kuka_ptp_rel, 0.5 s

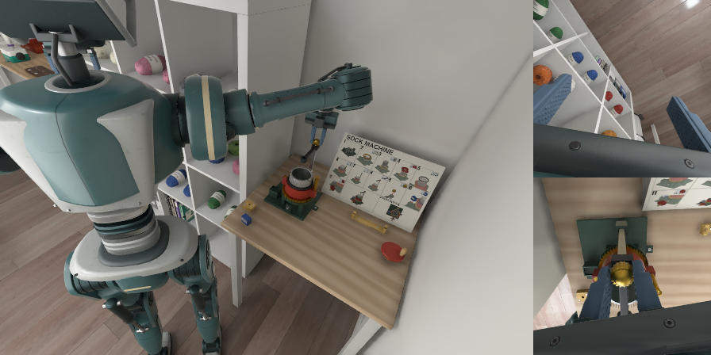R joints 24 106 -47 90 105 -69 -158, 304 -609 271, -1 0 -100, -56 -83 1, 24. L joints 113 37 -98 83 108 -98 45, 510 204 456, 0 0 -100, 0 100 0, 110. Torso joints 501. Base. Camera -481 -224 801, 73 -19 -65, -20 -98 6

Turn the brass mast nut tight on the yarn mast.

R: PTP_REL {A1 -5.15, A2 1.38, A3 2.66, A4 -0.18, A5 2.69, A6 2.28, A7 55.89}
R: GRIP(0.0)
L: PTP_REL {A1 -0.09, A2 0.06, A3 -0.03, A4 0.08, A5 -0.06, A6 0.11, A7 0.01}
SET_torso({t1 0.9})
